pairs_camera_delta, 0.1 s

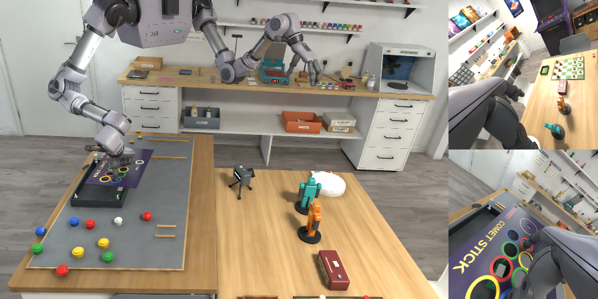R -404 87 1267, -6 88 48, 8 -47 88, 50, tips 15 2 125, 24 89 126, 5 45 63, -12 43 56, -28 40 51. L 304 -280 1293, -7 87 48, -75 -36 55, 96, tips 15 12 123, 26 -105 124, 5 -106 125, -16 -106 122, -40 -102 103. Base. Camera 1723, 7 -87 -48

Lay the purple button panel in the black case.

R: position x=-5 y=+10 z=-11 rotation rx=+0.6 ry=-1.6 rz=-0.7 grip=-15 thumb thumb_x=+4 thumb_y=+36 thumb_z=-4 index index_x=-3 index_y=-34 index_z=-5 middle middle_x=+0 middle_y=+0 middle_z=+0 ring ring_x=+0 ring_y=+0 ring_z=+0 little little_x=+0 little_y=+0 little_z=+0 | L: position x=+0 y=+0 z=+0 | base forward=+0 left=+0 turn_left=+0.0
